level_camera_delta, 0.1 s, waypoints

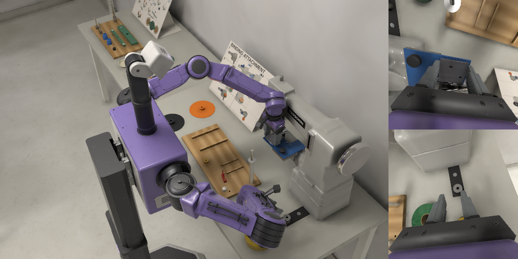R 232 1510 1069, 57 77 30, 46 0 -89, 34. L 248 1412 1368, 0 100 0, -49 0 87, 59. Base. Camera 1627, -4 70 71, 100 6 0

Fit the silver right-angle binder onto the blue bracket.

R499500500499499500500 L500509500500500500490 B500500501
